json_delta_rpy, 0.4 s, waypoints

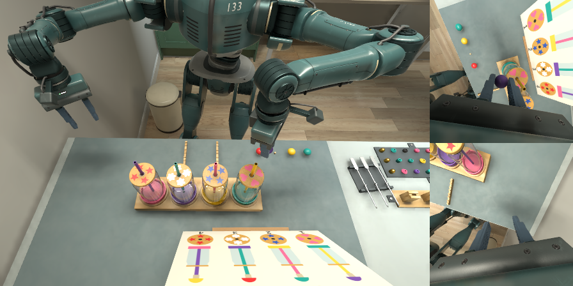R 482 -288 234, 12 13 -98, 71 -70 0, 48. L 459 230 256, 4 16 -99, 96 -28 -1, 27. Base. Camera 770 156 726, -52 -11 -84, -24 97 2

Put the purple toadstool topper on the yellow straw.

{"right": {"position": {"x": 0.1, "y": 0.0, "z": 0.0}, "rotation": {"roll": 0.2, "pitch": -0.3, "yaw": -0.3}}, "left": {"position": {"x": 47.6, "y": -22.3, "z": 31.7}, "rotation": {"roll": 0.0, "pitch": -0.3, "yaw": 0.0}, "grip": 0.15}}
